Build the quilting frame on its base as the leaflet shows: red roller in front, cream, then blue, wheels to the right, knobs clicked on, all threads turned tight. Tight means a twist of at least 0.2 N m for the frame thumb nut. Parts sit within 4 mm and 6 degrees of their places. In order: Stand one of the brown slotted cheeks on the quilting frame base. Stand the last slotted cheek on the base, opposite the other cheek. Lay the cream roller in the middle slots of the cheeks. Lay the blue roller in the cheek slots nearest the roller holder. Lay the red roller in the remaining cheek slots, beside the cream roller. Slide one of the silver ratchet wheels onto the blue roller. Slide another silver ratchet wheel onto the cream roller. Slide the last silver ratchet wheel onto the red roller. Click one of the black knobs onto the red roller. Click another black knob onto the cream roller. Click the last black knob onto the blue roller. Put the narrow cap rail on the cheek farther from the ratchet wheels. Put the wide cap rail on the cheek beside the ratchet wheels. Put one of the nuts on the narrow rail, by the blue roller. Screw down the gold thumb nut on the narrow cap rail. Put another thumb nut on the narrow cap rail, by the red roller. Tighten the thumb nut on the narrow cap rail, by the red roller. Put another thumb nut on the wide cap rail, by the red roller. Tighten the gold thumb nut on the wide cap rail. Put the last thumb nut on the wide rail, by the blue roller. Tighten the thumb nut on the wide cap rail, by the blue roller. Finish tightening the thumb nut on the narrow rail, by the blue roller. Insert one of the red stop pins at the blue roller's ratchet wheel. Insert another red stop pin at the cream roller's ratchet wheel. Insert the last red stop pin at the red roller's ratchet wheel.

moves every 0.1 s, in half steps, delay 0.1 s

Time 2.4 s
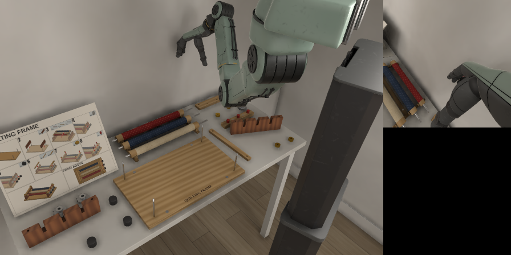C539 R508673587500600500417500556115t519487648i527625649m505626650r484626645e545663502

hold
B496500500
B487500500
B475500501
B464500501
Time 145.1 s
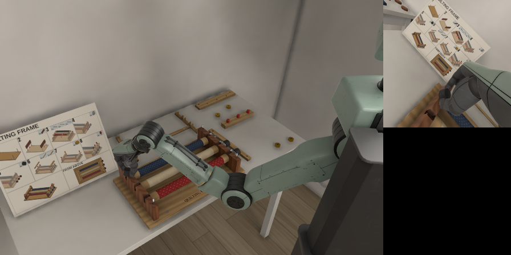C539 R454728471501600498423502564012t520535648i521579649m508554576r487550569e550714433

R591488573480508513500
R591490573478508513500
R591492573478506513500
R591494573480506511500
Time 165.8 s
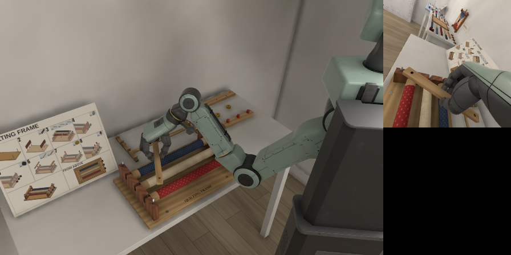C539 R474718476499600500402499481016t520536648i531571650m508571650r487552568e561719461

R448500446498464500500
R452502450498464500500
R458508455498466502500
R473518471498472502500
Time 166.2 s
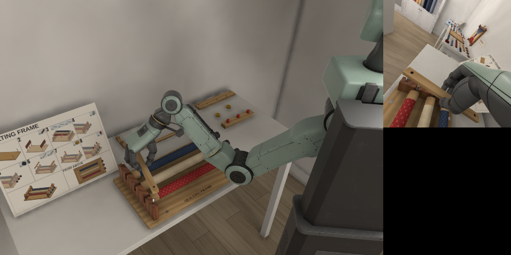C539 R463718464500600500411499455016t520536648i531571650m508571650r487552568e552713459

R488526486500480502500
R498524498500488502500
R500516500
R500508502
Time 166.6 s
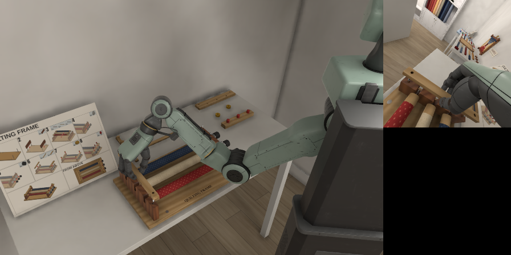C539 R459723459499600499420499441016t520536648i531571650m508571650r487552568e550712459

hold
hold
hold
R500506498t502525491
R498514498498498500500
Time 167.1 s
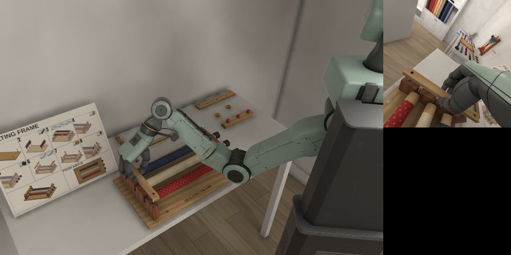C539 R459724460499600499420498440016t520536648i531571650m508571650r487552568e550712459

R498516498
R500512500
R500512500
R500510500
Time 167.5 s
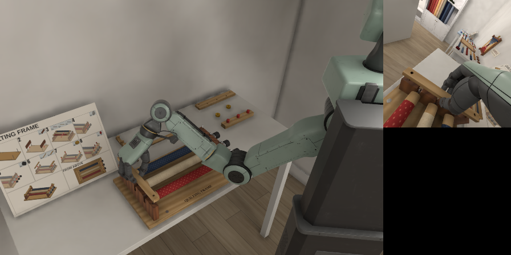C539 R458727459499600498420498440016t520536648i531571650m508571650r487552568e551713459

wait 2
R502500500
hold
R500498500
R500492500
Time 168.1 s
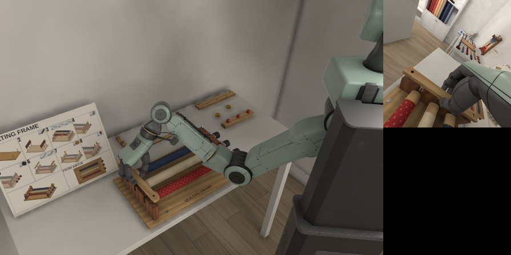C539 R458728459499600498420498440016t520536648i531571650m508571650r487552568e552713458

R500484500
R500478500
R500478500
hold
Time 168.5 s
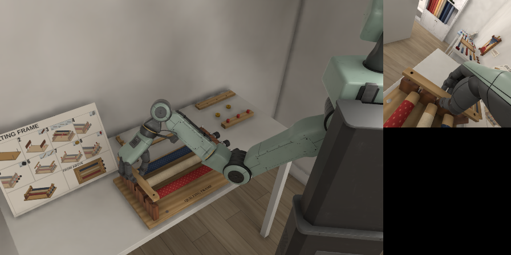C539 R458725459498600498420498440016t520536648i531571650m508571650r487552568e550712459

hold
hold
R500506498500502500500
R500512496500504502500
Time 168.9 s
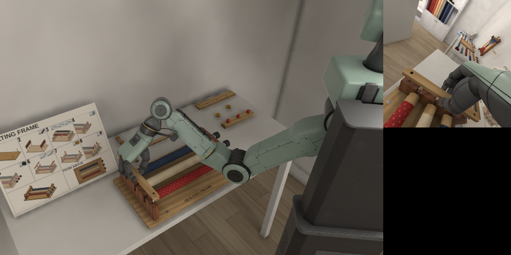C539 R458724459499600498420498440016t520536648i531571650m508571650r487552568e550712459

R500514498
R500512500500502500500
R500512500
R500510500
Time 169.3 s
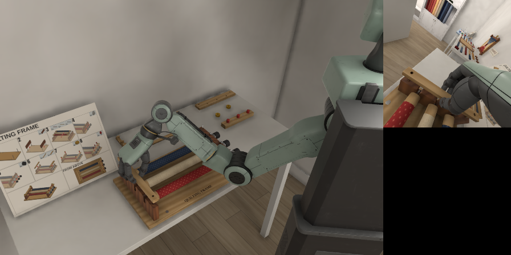C539 R458727459498600498419497442016t520536648i531571650m508571650r487552568e552714458

R500506500
hold
hold
hold
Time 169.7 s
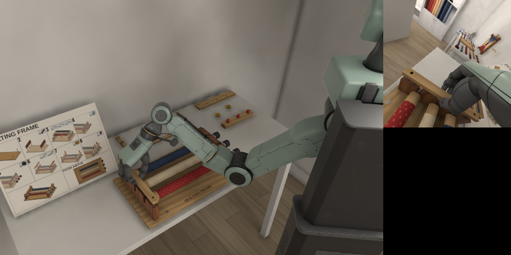C539 R458728459498600498419497442016t519536648i531571650m508571650r487552568e552714458

R500510500
R500520500
R502524500
R502522500
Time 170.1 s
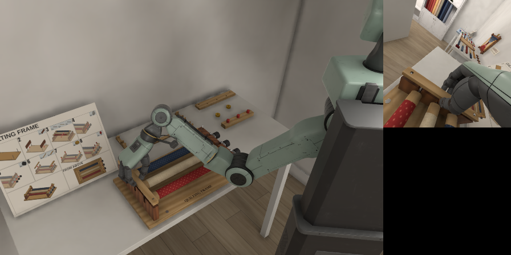C539 R458731459498600498419497442016t519536648i531571650m508571650r487552568e553715458

R500514500
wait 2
Rt502519495i498490497m499491497
Rt501507499i499497499m500497499
Rt500499500i500501500m500501500
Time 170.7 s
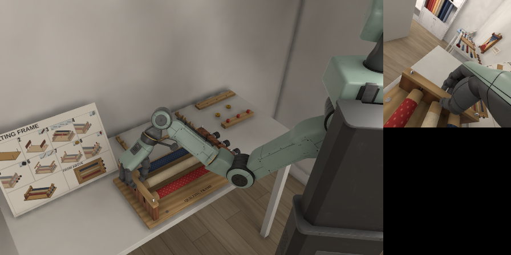C539 R458734459498600498419497442018t519535649i531571650m508572650r487552568e554716457

hold
Ri500501500m500501500
Rt500500499i500501500m500501500
Rt500498500i500503500m500503500
Rt500494500i500508500m500509500r500498503
Rt500490501i500511500m500511500r500497507
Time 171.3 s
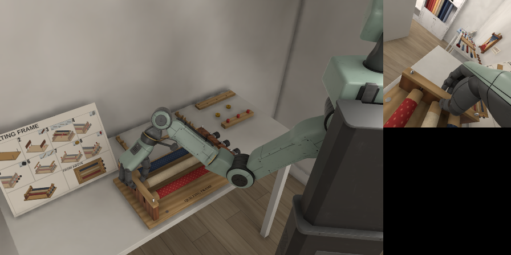C539 R458734459498600498419497442022t519533648i531573650m508574650r487552568e554716457

Rt500489501i500513500m500512500r500497508
Rt500489500i500512500m500511500r500498507
Rt500490500i500512500m500511500r500499505
Rt500489500i500511500m500511500r500500504
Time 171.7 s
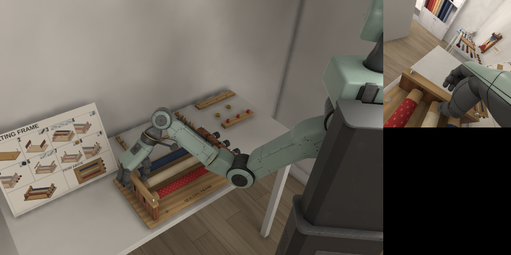C539 R458734459498600498419497442047t519522649i531588650m508588650r487548576e554716457

Rt500489500i500511500m500511500
Rt500489500i500511500m500511500
Rt500489500i500511500m500511500
Rt500488500i500511500m500511500
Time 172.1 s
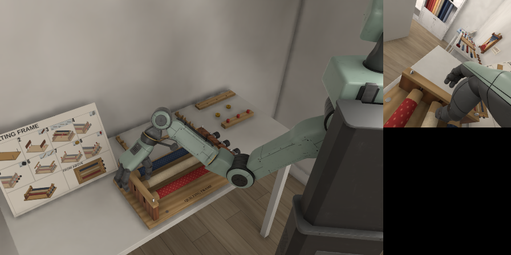C539 R458734459498600498419497442077t519507649i531604650m508603650r487548580e554716457

Ri500508500m500509500
Rt500496500
Rt501501500
hold
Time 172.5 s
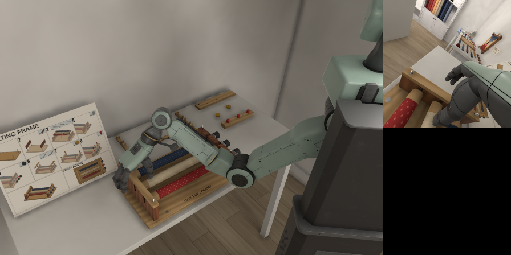C539 R458734459498600498419497442097t519497649i531613650m508614650r487548580e554716457

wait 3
R500496500
R500480500
R500464500
R500456500
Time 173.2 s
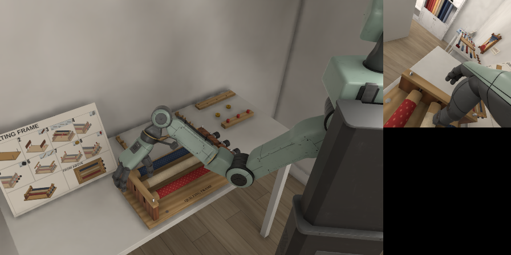C539 R458730459498600498419497442096t520499649i531613650m508614650r487548580e552714458

R502458500
R502474500
R500490500
hold
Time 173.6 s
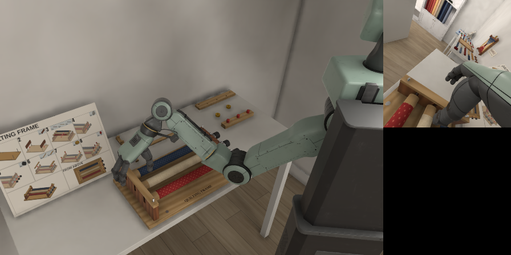C539 R458724459498600498419497442096t520499649i531613650m508614650r487548580e550712459

hold
B501500500
B509500500
B521500500
B530500500
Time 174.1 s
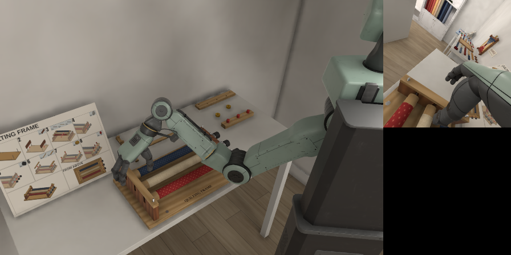C539 R458724460498600498419498442096t520499649i531613650m508614650r487548580e550712460

B529500500
B519500500
hold
hold
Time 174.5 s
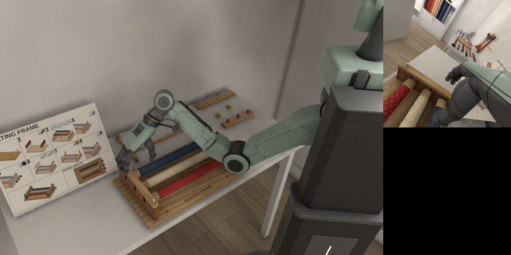C539 R459724473498600497419497442096t520499649i531613650m508614650r487548580e551712471

hold
hold
hold
R511504526500506500500
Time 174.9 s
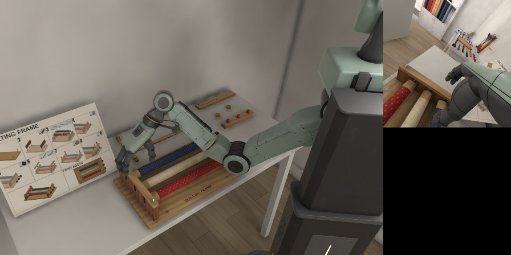C539 R459724471498600498419497442096t520499649i531613650m508614650r487548580e551712471

R520506547502514500500
R528510571502520500500
R535512591500524500500
R539514599500526500500
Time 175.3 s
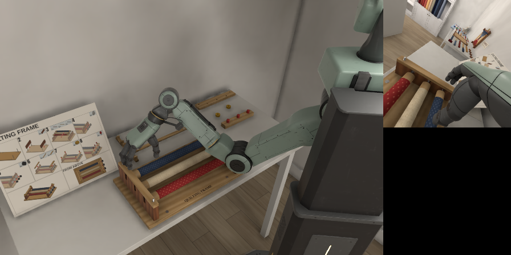C539 R463725481498600499414498450096t520499649i531613650m508614650r487548580e555714474

R539512599502526500500
R539514597504526500500
R539514597504526500500
R541514599502526500500
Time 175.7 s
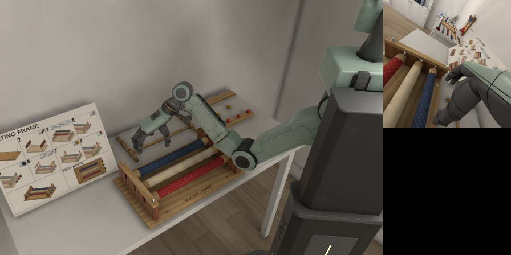C539 R473729506498600500405498470096t520499649i531613650m508614650r487548580e564718482

R541514599502526500500
R543514597502528500500
R545514595504528500500
R547514594504526500500
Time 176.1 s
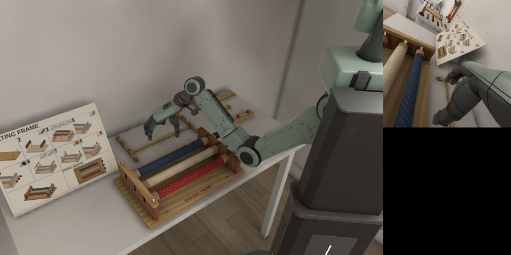C539 R482732528497600501400498491096t520499649i531613650m508614650r487548580e571719488

R549514594502526500500
R551514594502528500500
R551514592504528498500
R553514590504526498500
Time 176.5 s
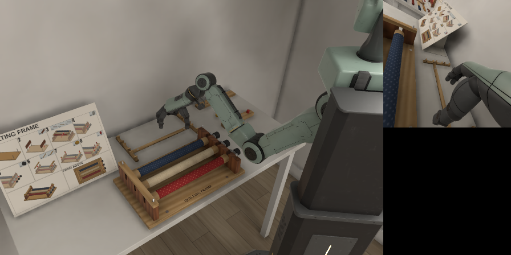C539 R491735547498600503400498509096t520499649i531613650m508614650r487548580e575719492

R553514590504526500500
R555514590504528500500
R557514590502528498500
R559514588502526498500
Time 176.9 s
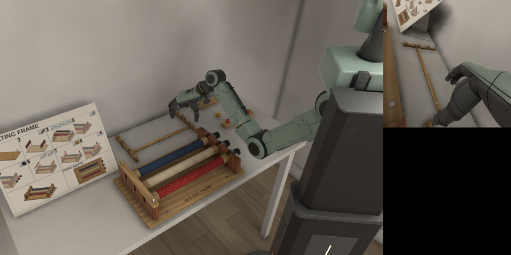C539 R503738567499600505404498529096t520499649i531613650m508614650r487548580e580719498

R559514588504526500500
R561514586504528500500
R563514584502528498500
R565514584502526498500
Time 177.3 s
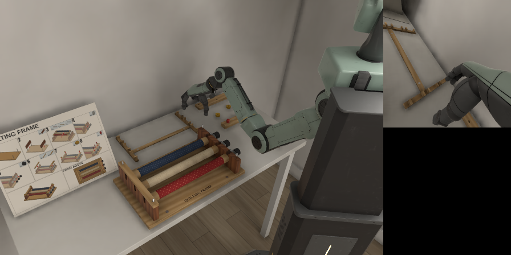C539 R518742589501600505414498551096t520499649i531613650m508614650r487548580e585716506

R565514584504526498500
R567514584504528498500
R567514580504526498500
R565512580504526500500
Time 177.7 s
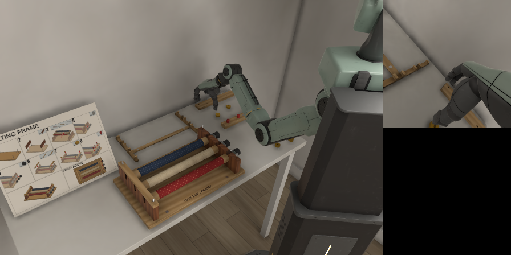C539 R531745606503600505424499565096t520499649i531613650m508614650r487548580e589713511

R563514576504526500500
R552510564502522498500
R540508549502516498500
R521502527
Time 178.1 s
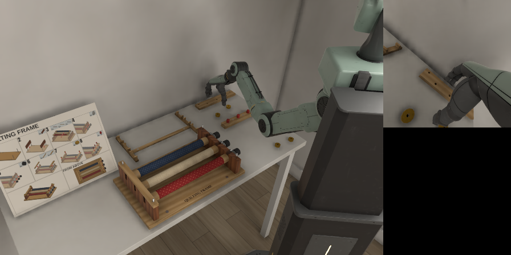C539 R546748623505600505439499579096t520499649i531613650m508614650r487548580e592706520

hold
hold
hold
hold
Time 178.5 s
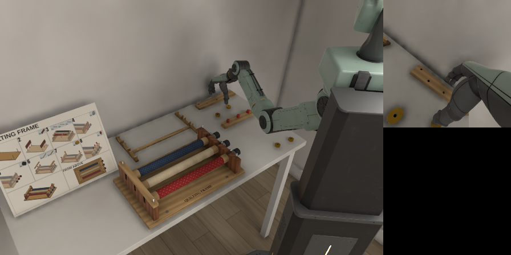C539 R548748626506600506440498580096t520499649i531613650m508614650r487548580e593706520

hold
hold
R498500498
hold
hold
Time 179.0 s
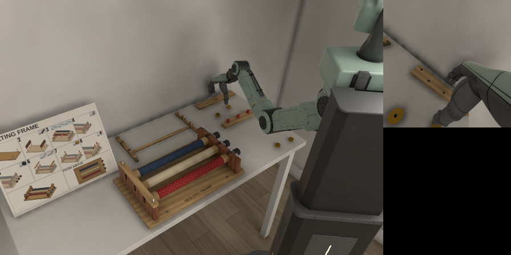C539 R547748625506600506440498580096t520499649i531613650m508614650r487548580e592706520

hold
R494514502t500497500i500503500m500503500
R490526504500502500500
R492528504
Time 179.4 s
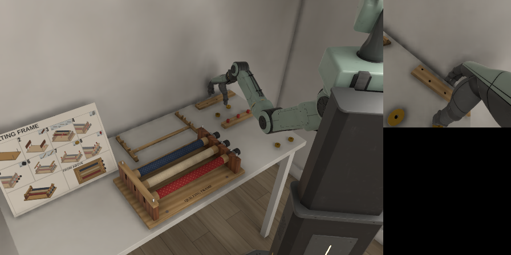C539 R546751626506600506441498581100t520496649i531616650m508616650r487548580e592706520

R496524502
R498524500
R500522500
R500514500
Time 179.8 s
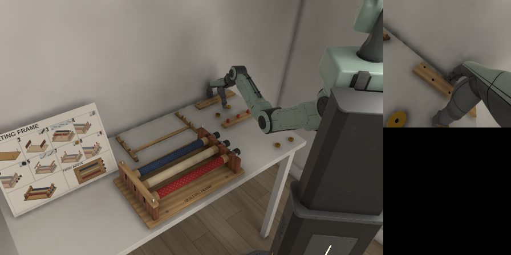C539 R546756626506600506441498581102t520496649i531616650m508617650r487548580e592706520

hold
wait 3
Rm500499500
Rt500504500i500497500m500496500
hold
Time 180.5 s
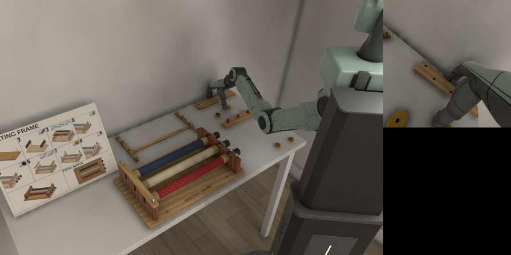C539 R546757626506600506441498581101t520496649i531616650m508616650r487548580e592706520

Ri500497500m500496500
Rt500503500i500497500m500496500
Rt500504500i500497500m500496500
Ri500497500m500496500
Rt500503500i500497500m500495500
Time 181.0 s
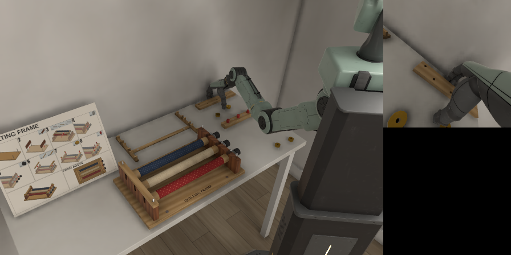C539 R546757626506600506441498581091t520501649i531611650m508611650r487548580e592706520

Rt500504500i500497500
Ri500497500m500495500
Rt500504500i500497500m500495500
Rt500504500i500497500m500495500
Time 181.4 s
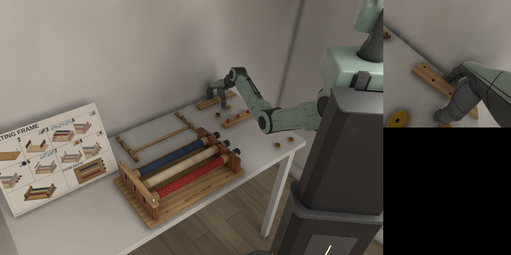C539 R546757626506600506441498581083t520505649i531608650m508606650r487548580e592706520

Ri500497500m500495500
Rt500504500i500497500m500495500
Rt500504500i500497500m500494500
Rt500504500i500496500m500494500
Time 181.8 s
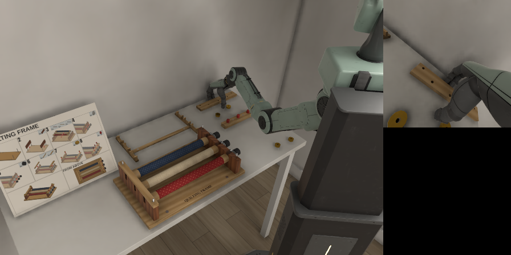C539 R546757626506600506441498581076t520508649i531604650m508600650r487548580e592706520

Rt500504500m500494500
Rt500504500i500496500m500494500
Rt500504500i500496500m500494499
Rt500504500i500496500m500494499
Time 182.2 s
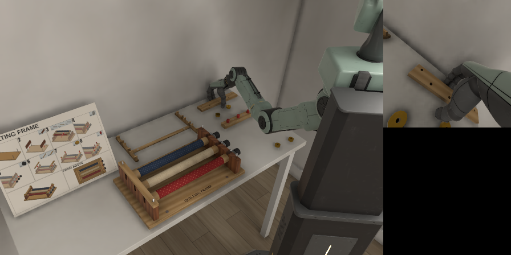C539 R546757626506600506441498581067t519511649i531600650m508593651r487548580e592706520

Rt500505500i500495500m500494500
Rt500505500i500495500m500495500
Rt500505500i500495500m500495500
Rt500505500i500494500m500494500
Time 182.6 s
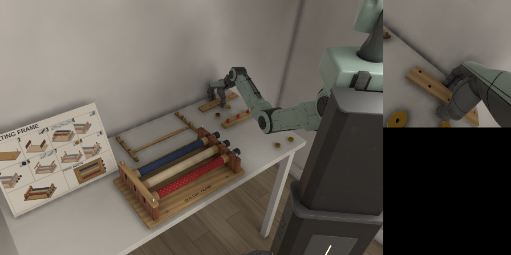C539 R546757626506600506441498581055t519516649i531594650m508586650r487548580e592706520

Rt500505500i500494500m500494500
Rt500505500i500494500m500494500
Rt500505500i500494500m500494500
Rt500505500i500493500m500494500
